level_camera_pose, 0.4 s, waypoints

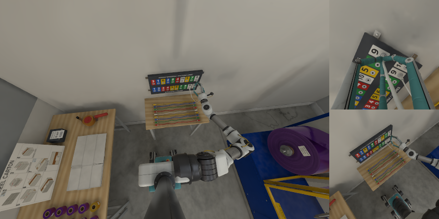R 308 852 705, -13 7 99, 1 100 -7, 3, tips 0 -10 200, 5 -3 195, -7 -2 194. Base. Camera 1137, 0 89 45, 100 1 0
R577713426487507599501600493003t500500500i500500500m500500500 B500500500

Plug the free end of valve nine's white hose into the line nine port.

R577713425487507599501600493026t500490499i513515506m491515506
